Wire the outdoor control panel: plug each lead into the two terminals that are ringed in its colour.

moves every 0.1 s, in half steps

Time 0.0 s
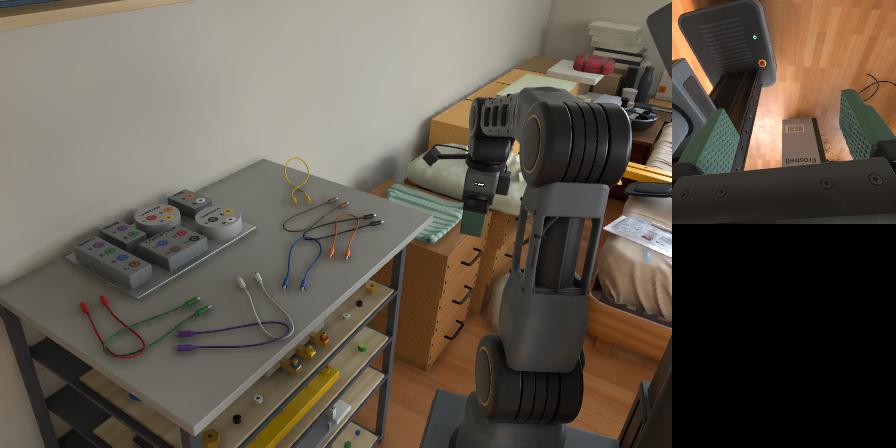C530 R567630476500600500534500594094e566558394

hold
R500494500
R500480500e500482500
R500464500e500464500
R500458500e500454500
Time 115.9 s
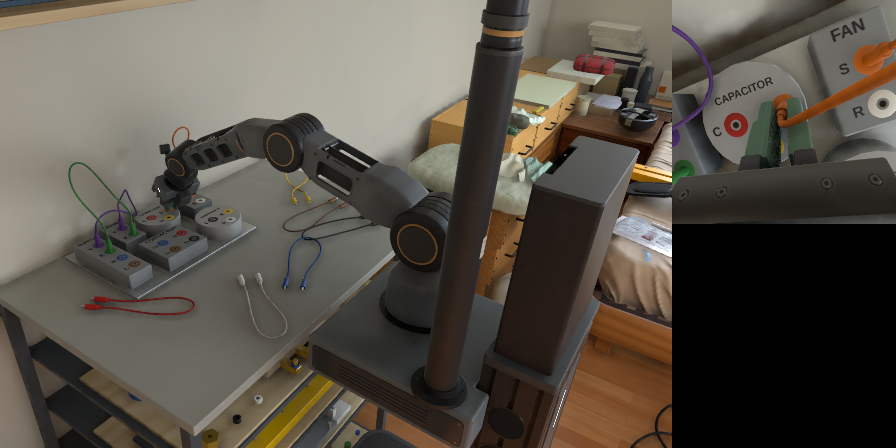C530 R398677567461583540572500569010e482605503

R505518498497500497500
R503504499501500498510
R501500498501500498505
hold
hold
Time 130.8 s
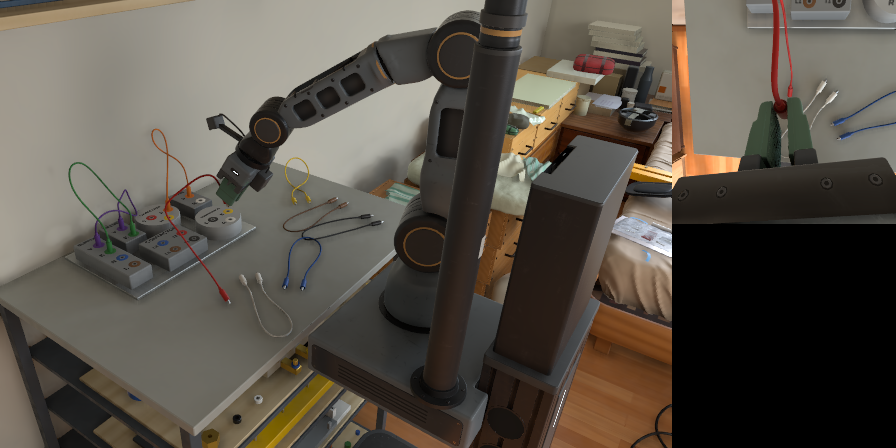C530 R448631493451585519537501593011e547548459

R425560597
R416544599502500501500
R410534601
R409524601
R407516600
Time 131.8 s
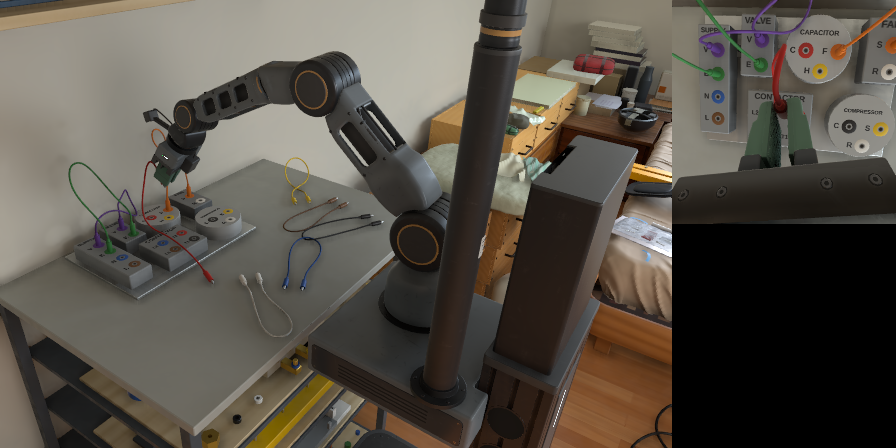C530 R403646543451585520537500593011e496571490

R430536571
R436550565
R444564557
R459580542
R473586523
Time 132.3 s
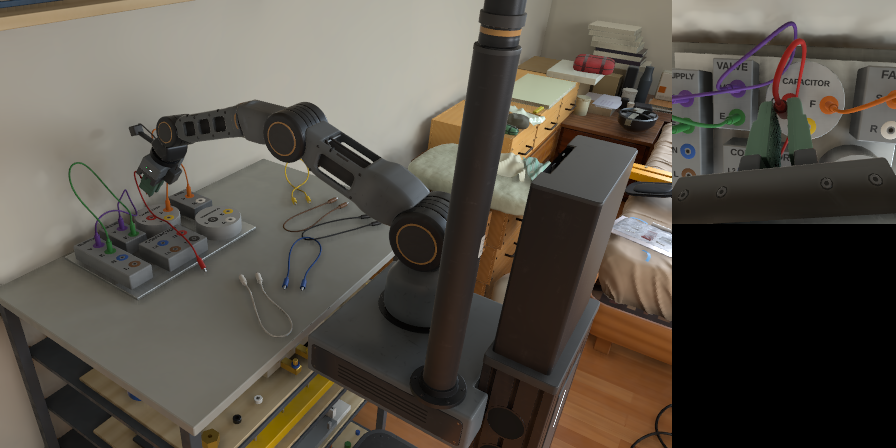C530 R389663557451585520537500593011e483598501

R487570510
R495544502
R498518499
hold
hold
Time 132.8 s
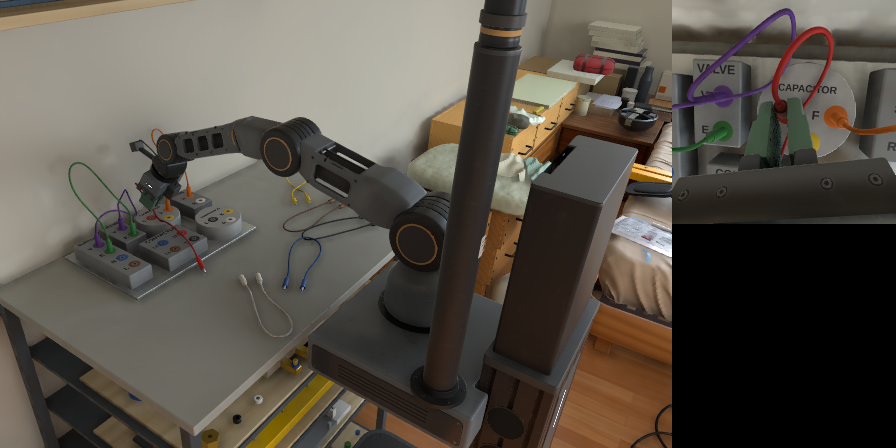C530 R388671557450585520537500593011e481607502

R500500500
hold
R500504500
R502514501
R503524499
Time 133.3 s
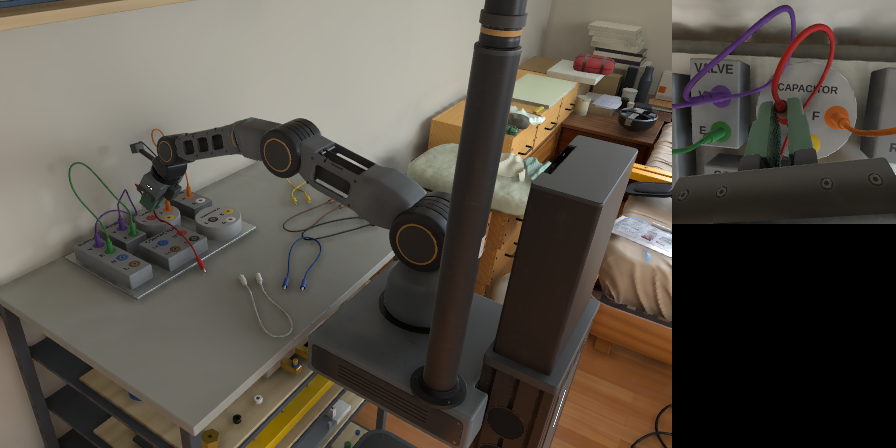C530 R388673557451585520537500593011e481607502

R503522499
R500514500
R500510500
R502510501
R505506498
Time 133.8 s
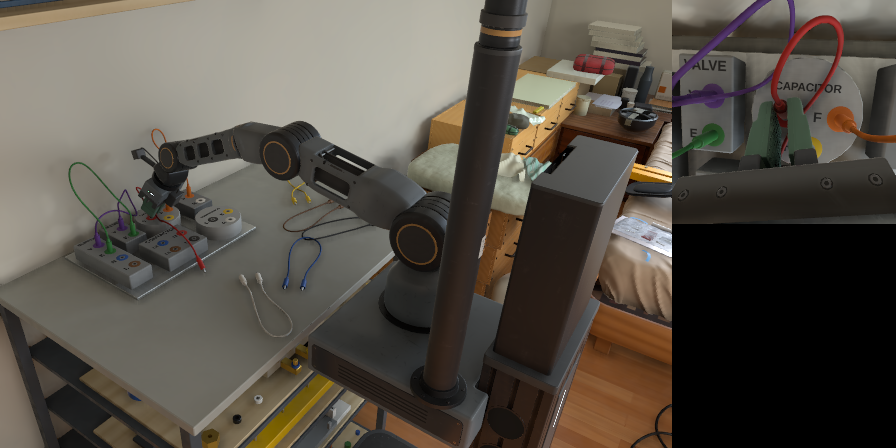C530 R388676557450584520537500593011e481609503

R512504496
R516504493
R516506493
R510506496
R507506499
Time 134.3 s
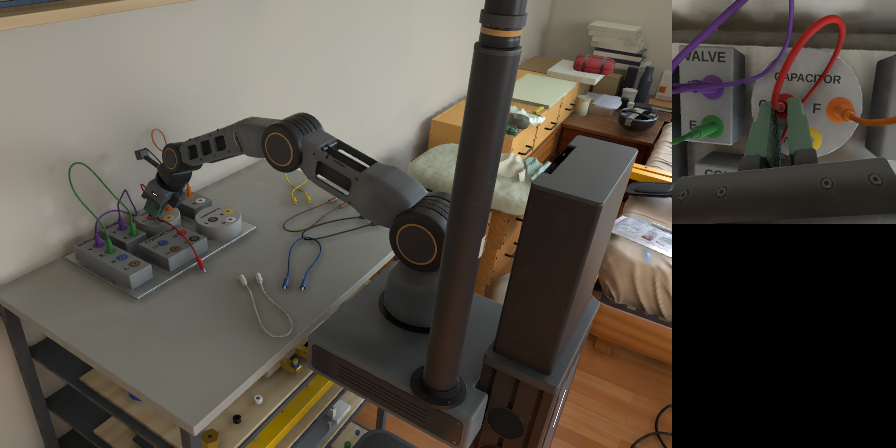C530 R390676556450584520537500593011e482604502

hold
hold
R504510500
R504516500
R505520498
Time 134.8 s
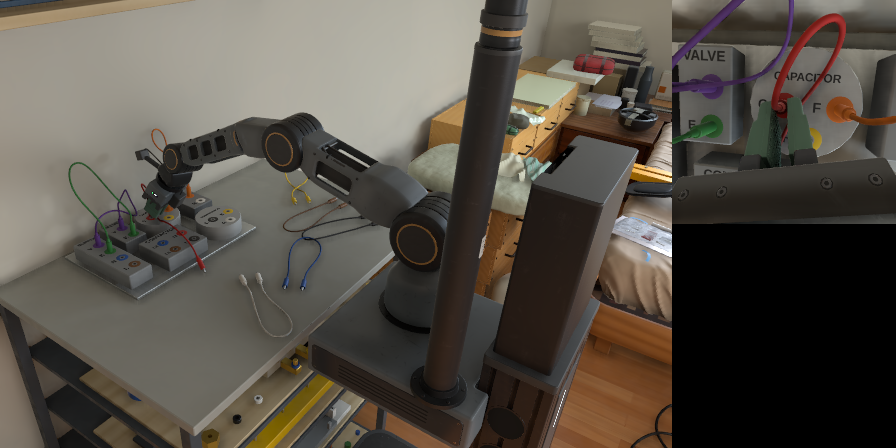C530 R391677556449584520537500593011e482604502

R505524498
R505528498
R507532499
R507534499
R507536499
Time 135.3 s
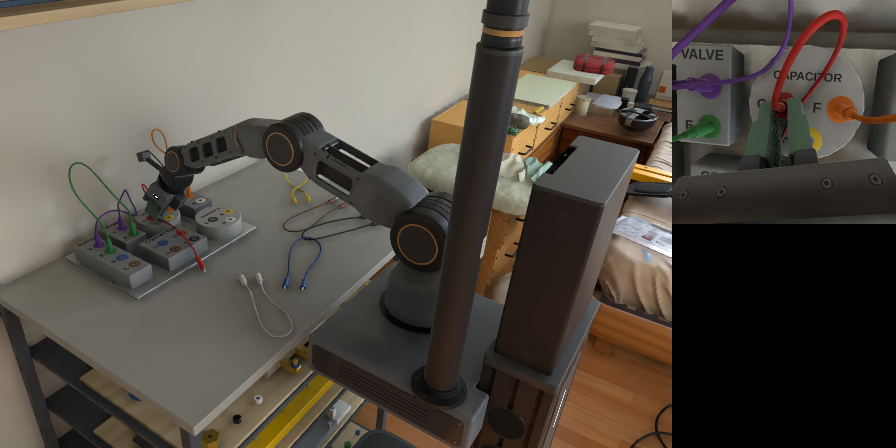C530 R391678556448583521537500593011e482604502

R505536498
R505532498
R505534498
hold
hold
R504518500497500497500
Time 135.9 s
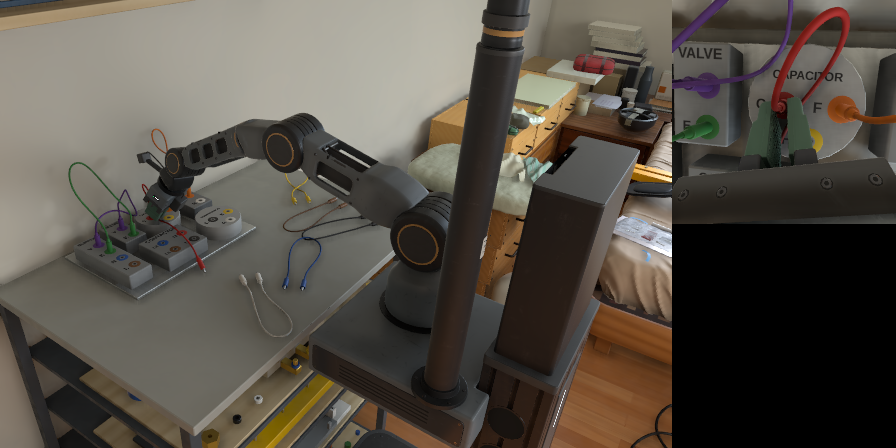C530 R391678556448582521537500593011e482604502

R502502501498500499500
R502498501
R502496501
R502494501
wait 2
R500498500
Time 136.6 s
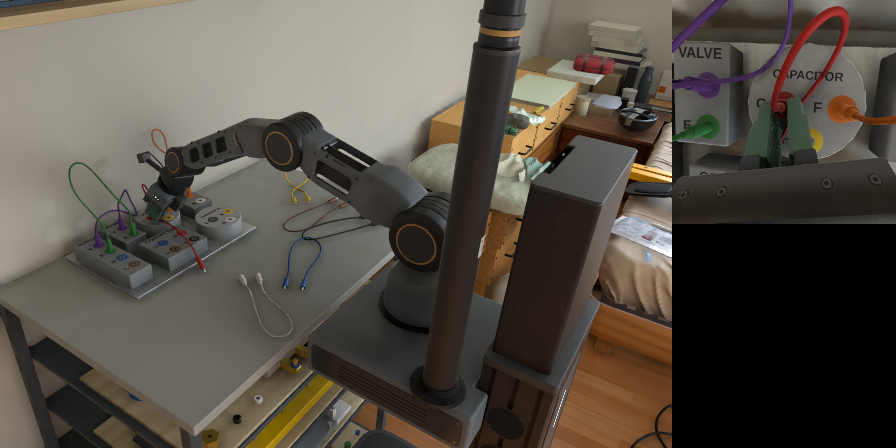C530 R391678556448583521537500593011e482604502

hold
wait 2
R502498501500500500510
R502498501500500500509
hold
hold
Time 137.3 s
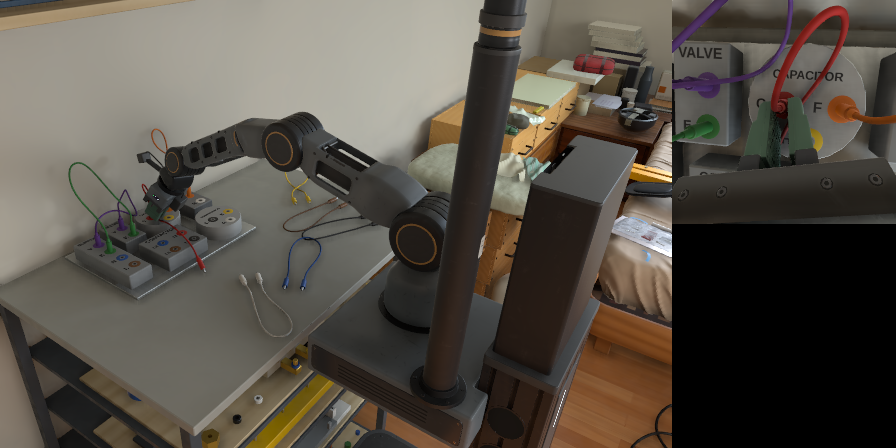C530 R391678556448583521537500593016e482604502

hold
hold
R501496498
R503482499
R509464493
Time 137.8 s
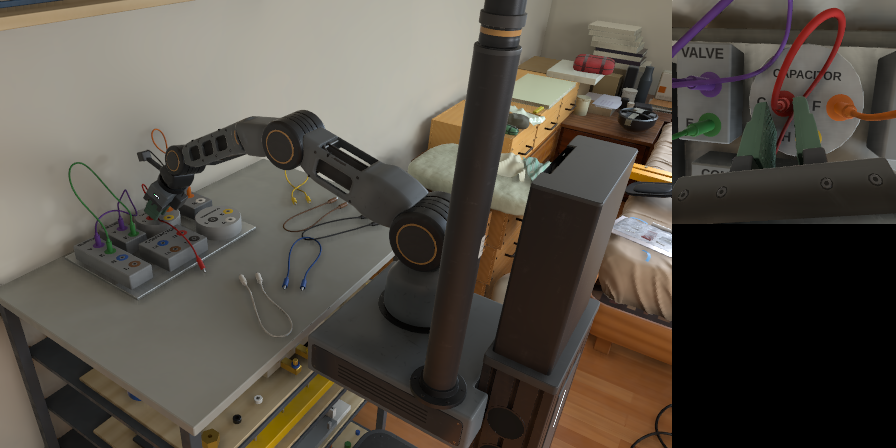C530 R391676556448583521537500593020e482602502

R524444479494502498500
R541438458487508490511
R562454433474516479500
R580480412464522468500
R586500401459528457500
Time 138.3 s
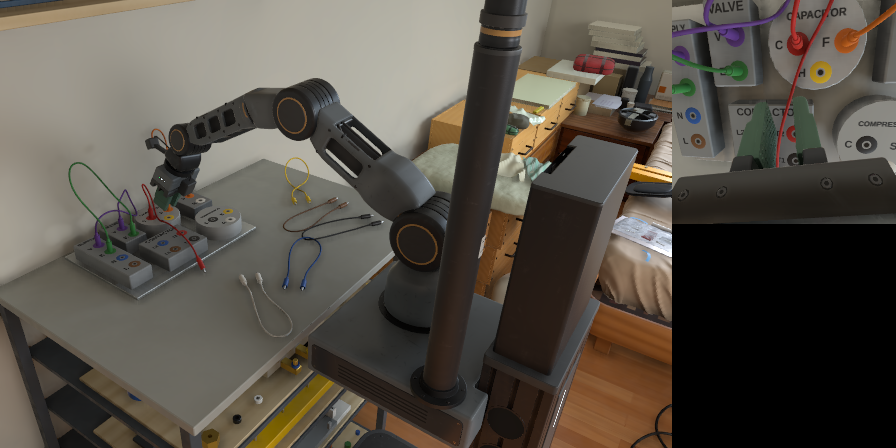C530 R404665543461592511547509588021e489584496

R587512400460532451500
R586522401466532447500
R582526406472528447500
R573532418479522452500
R556534437486514462500
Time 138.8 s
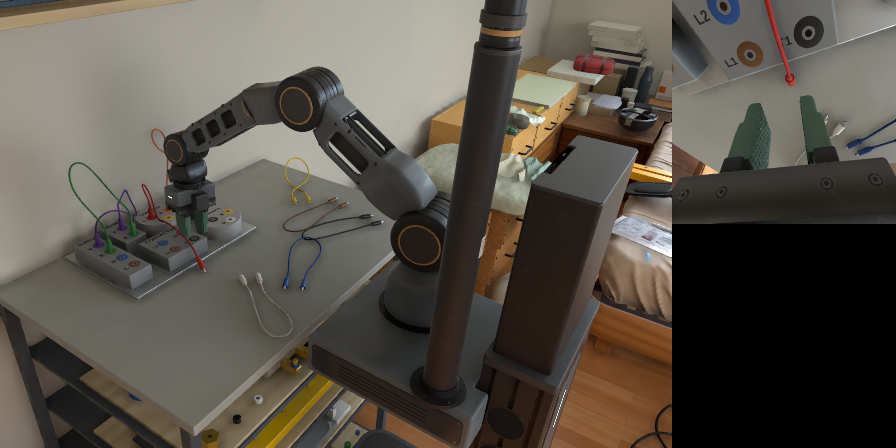C530 R426670519504599489572505570031e489579490

R532534465492506477500
R512528488
R501516498
R501506498
hold
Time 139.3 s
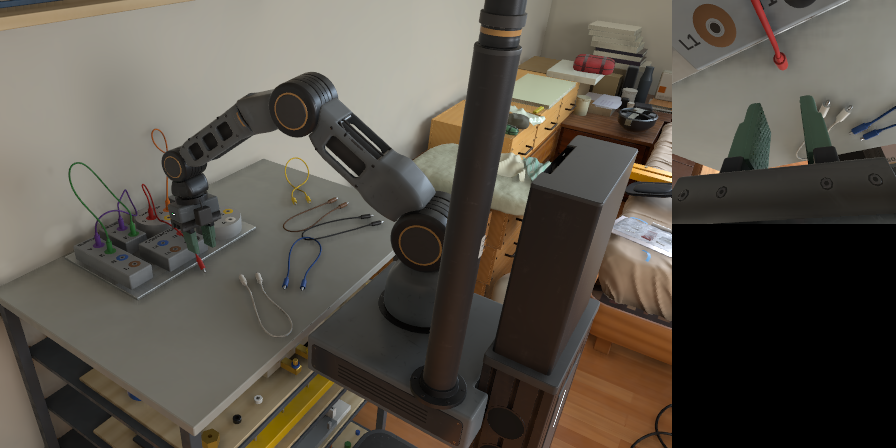C530 R430675514514598486574500568031e487581489

hold
R497518507498500499492
R494538510
R493546512496500498500
R494540510
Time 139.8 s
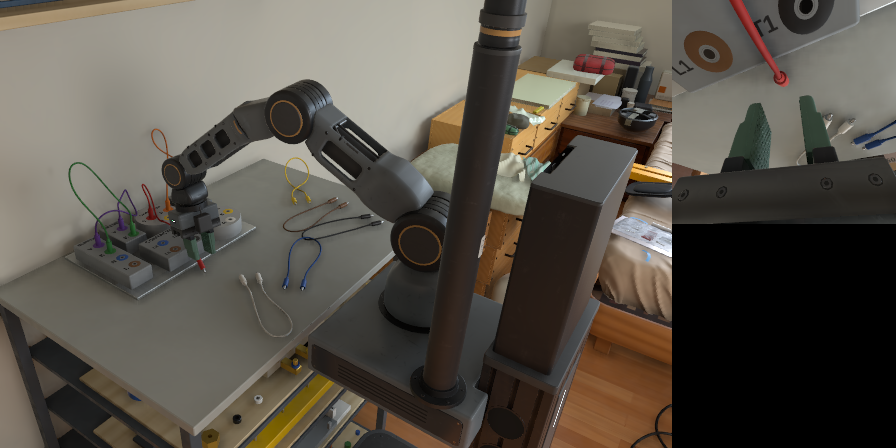C530 R429681516514598484574500568026e485586491

R496532509499500497500
R497528507499500497500
R498516506
hold
hold
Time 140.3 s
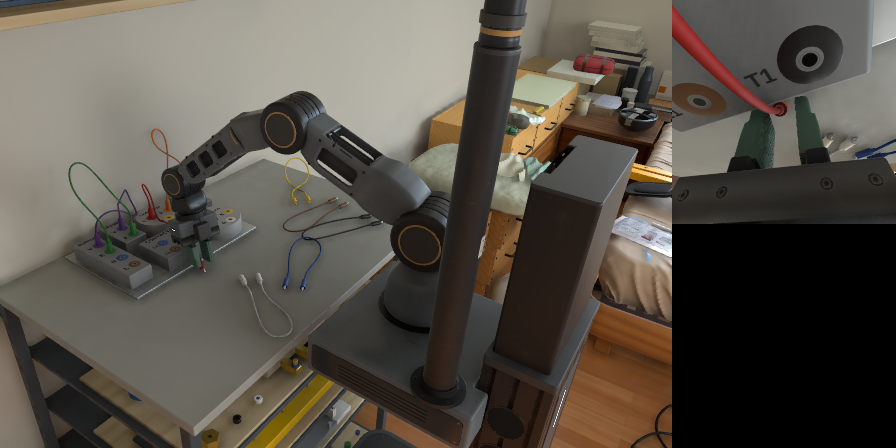C530 R428687517516597483574500568023e482591493

hold
R500500500500500500477
hold
hold
hold
hold
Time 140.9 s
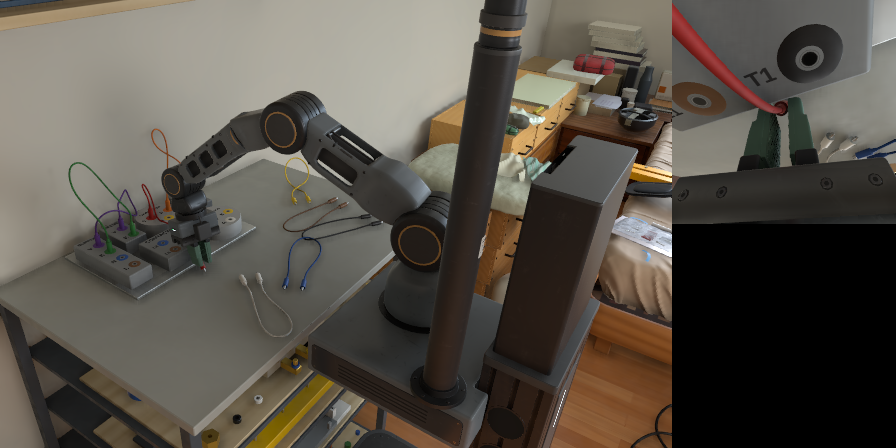C530 R428687517516597483574500568011e483591493

hold
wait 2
R500488500
R500472500501500503500
R496450505510502508500
R490432513521502517500
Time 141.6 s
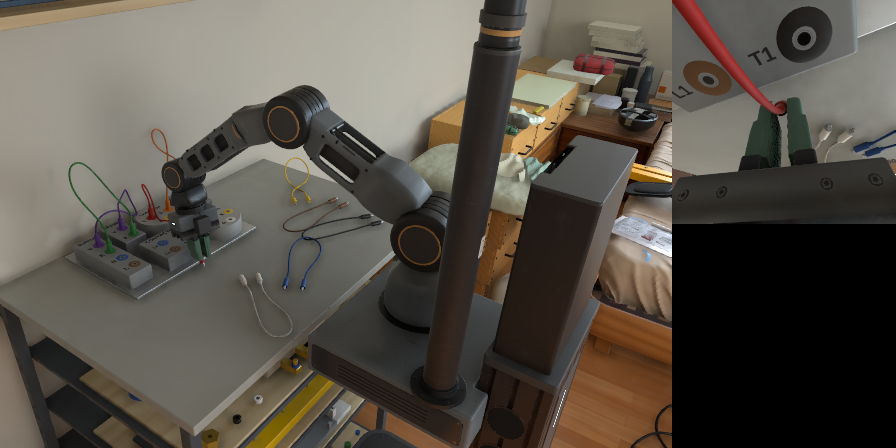C530 R428681518513598485574500567010e485586492

R480430528534504527500
R469438543544506535500
R458454559547506539500
R452470569548504541500
R451490571542504535500
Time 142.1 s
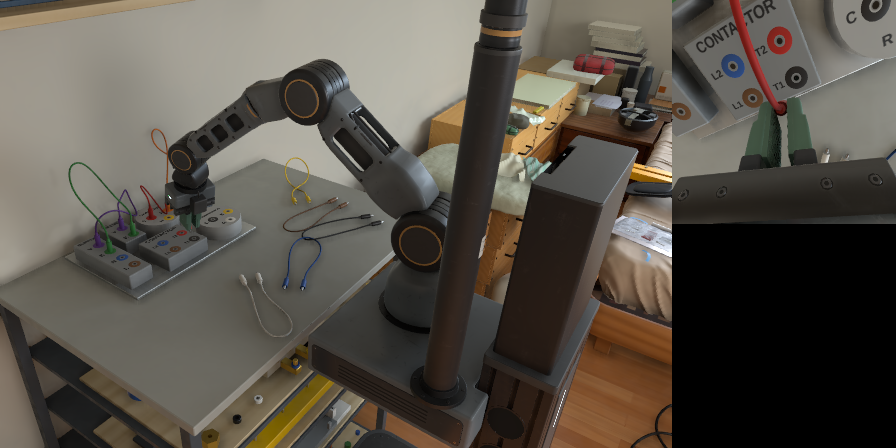C530 R419667530482596522577499564010e492574487

R454506563534504527500
R470520542519502517500
R488524519
R498518506
hold
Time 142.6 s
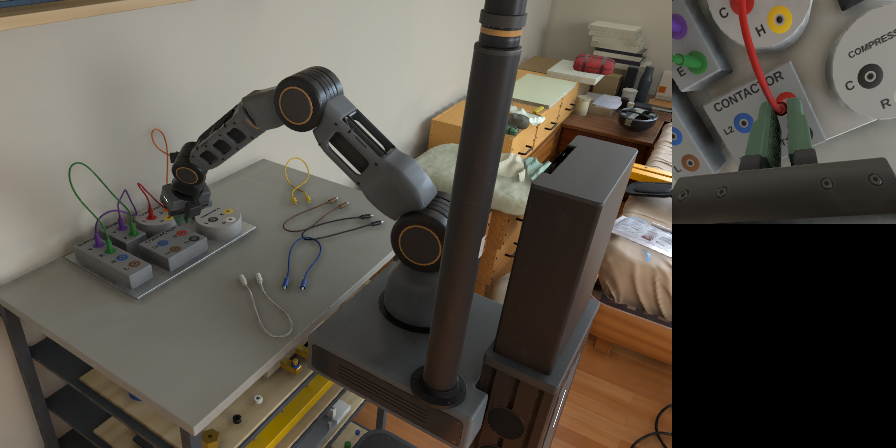C530 R412671539470588536578500563010e489578489

hold
hold
R502514501
R504524502
R502524501
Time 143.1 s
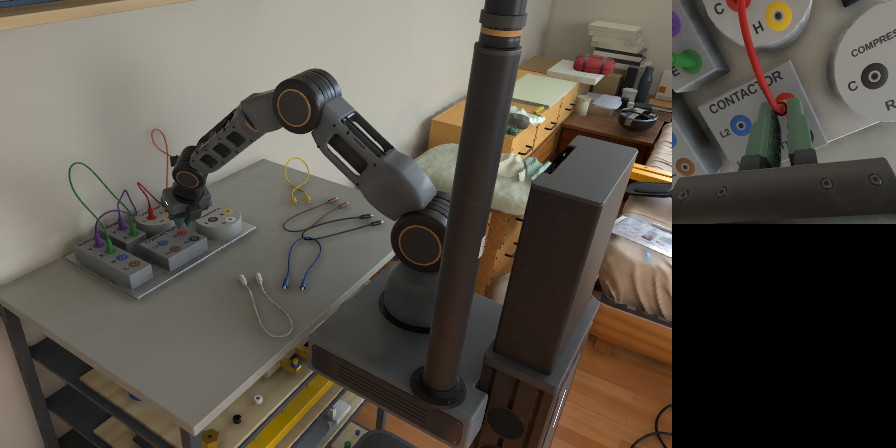C530 R413674539471588536578500563010e488580489

R500514500
R500510500
R501510498
R503508497
R507508494500500500500
